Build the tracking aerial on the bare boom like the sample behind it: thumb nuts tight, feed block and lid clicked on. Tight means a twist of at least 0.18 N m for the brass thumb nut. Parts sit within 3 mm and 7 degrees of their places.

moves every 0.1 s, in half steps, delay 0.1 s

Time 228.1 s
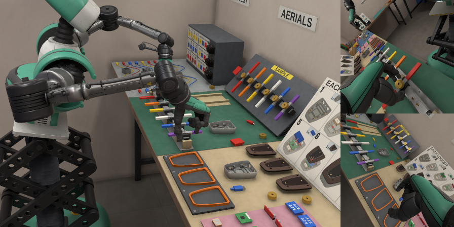C525 R518626486501600500574499567032t515514625i515579625m507544574r490540566l479539559e420594458 L493652623499600501490499600033t515477624i524429625m506429625r490461564l478460558e428589695

L498498500500412498500l501500501
L498498500500426500500e472416471
L498498498500436500500
L498498500500438500500e490422450
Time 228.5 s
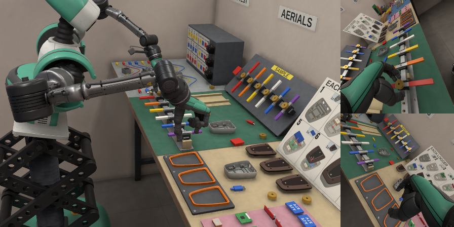C525 R518626486501600500574499567032t515514625i515579625m507544574r490540566l479539559e420594458 L493652623499600500432500574033t515477624i524429625m506429625r490460566l479461559e418575694

L498500500500438500500e496450461
L498502498500436500500e507482481
L500500498500434500500e519510497
L502498498500430498500e532528505
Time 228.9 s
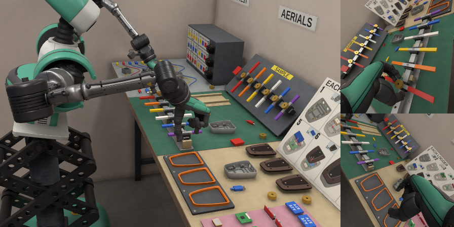C525 R518627486501600500574499567032t515514625i515579625m507544574r490540566l479539559e420594458 L492652622499600500407499537033t515477624i524429625m506429625r490460566l479461560e417564686

L502500500500414500500e553542500
L502500498500396500500e571528471
L501500496500386500500
L501500496502382500500e577486409
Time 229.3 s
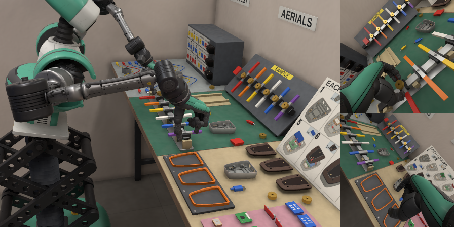C525 R518626486501600500574499567032t515514625i515579625m507544574r490540566l479539559e420594458 L493652623499600499403499475033t515477624i524429625m506429625r490460566l479461560e427570684

L500500498502382500500
L498502498502382500500e562502413
L500504498500382500500
L500502498500384502500e547522434
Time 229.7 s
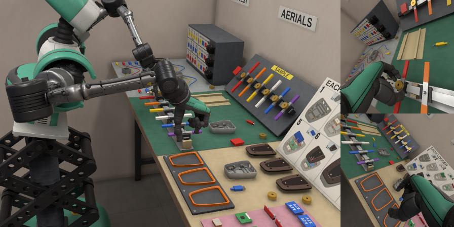C525 R518626486501600500574499567032t515514625i515579625m507544574r490540566l479539559e420594458 L493652622500600500455499411033t515477624i524429625m506429625r490460566l479461560e442569667

L500502498500420502500
hold
L498500500500494500500
hold
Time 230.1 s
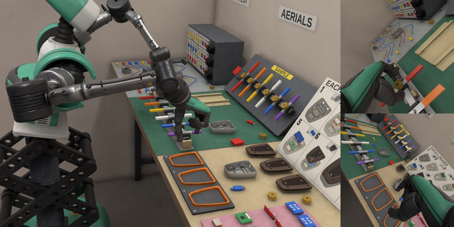C525 R518627486501600500574499567032t515514625i515579625m507544574r490540566l479539559e420594458 L493652622499600500511500401033t515477624i524429625m506429625r490460566l479461560e448572658

hold
L500498500500502500500t500499500i500501500m500502500
L500498500500506500500t500494500i500506500m500507500
L500498502500510500500t500489500i500511500m500511500
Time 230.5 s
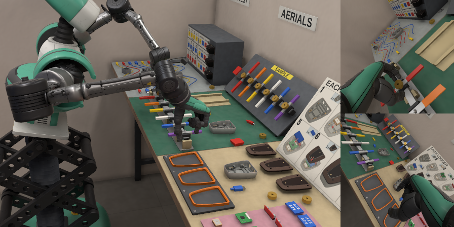C525 R518627486501600500574499567032t515514625i515579625m507544574r490540566l479539559e420594458 L493652622499600500511500401033t515477624i524429625m506429625r490460566l479461560e448572658

L500498502500514500500t500495499i500502500m500502499
L500498500498528500500t500491498i499503499m500504498r500500497l500500498
L500500500500548500500t501484494i499505497m500506496
L500500500500578500500t501487496i499505498r500500497l500500497e470482538
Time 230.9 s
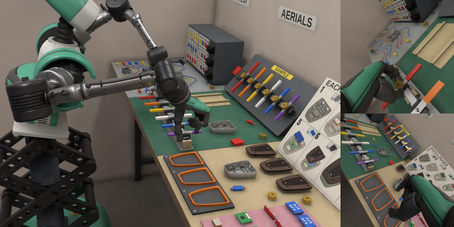C525 R518626486501600500574499567032t515514625i515579625m507544574r490540566l479539559e420594458 L493652622499600499498499400020t516470624i524435625m506435625r490460565l479461559e447571660

L498498502500604500500t500490497m500506498r500500497
L498498502500616500500t500490497i499505499m500507498r500500497l501499498e443488578
L498498502500618500500t500488497i499506499m500508498r500500497l501499498
L498498502500618500500t500485495i499507498r500500497l500499498e429516594
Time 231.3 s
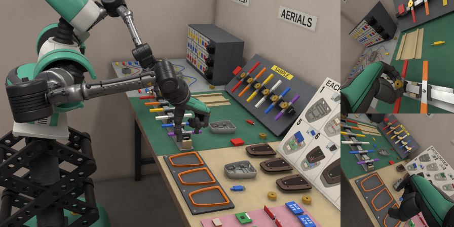C525 R518626486501600500574499567032t515514625i515579625m507544574r490540566l479539559e420594458 L493652622499600500435499424017t516469623i523436624m506436624r490460561l479460556e439568671

L500498502498616500500t499484495m500508497l500500498
L500498502498608500500t499483495i499508498m500509497r500499497l500500498e429536580
L500498502498600500500l500499498
L500498502500592500500
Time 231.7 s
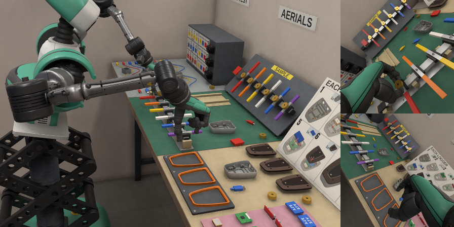C525 R518626486501600500574499567032t515514625i515579625m507544574r490540566l479539559e420594458 L493652622499600500400499498017t516468624i523437624m506436625r490460558l479460553e424574690

L502500502498584500500
L502500502498578500500r499498499l500500499e487548528
L502500500498578500500e504574527
L502500500500582502500e517600523
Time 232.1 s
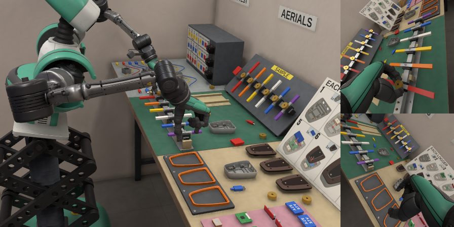C525 R518626486501600500574499567032t515514625i515579625m507544574r490540566l479539559e420594458 L493652622500600500418500558017t516468624i523437625m506436625r490459556l478458552e418582698

L502500502500584502500e529598511
L502500502500594500500e544578491
L502500500500608500500
L500500498500618502500
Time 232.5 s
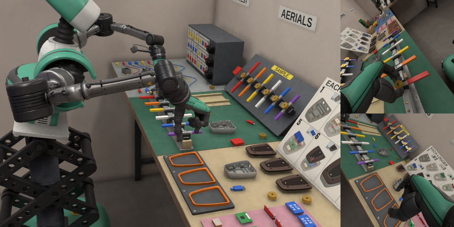C525 R518626486501600500574499567032t515514625i515579625m507544574r490540566l479539559e420594458 L493652623500600500468500595017t516469624i523437625m507436625r490457556l478459551e423601700

L502500498500620502500e584518438
L502500498500620500500
L501500496500620500500e579492419
L501498496502620500500
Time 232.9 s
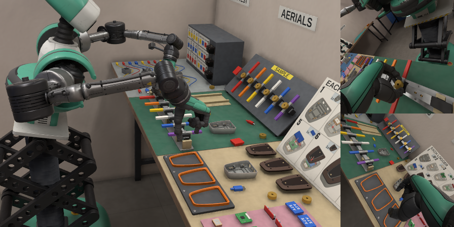C525 R518627486501600500574499567032t515514625i515579625m507544574r490540566l479539559e420594458 L493652623501600499550501586017t516469624i523437625m507436625r490457556l478459551e440606688

L501498496502620500500e562476413
L501498496502622500500e548444414
L501498496504620499500e532430422
L499498496504590501500
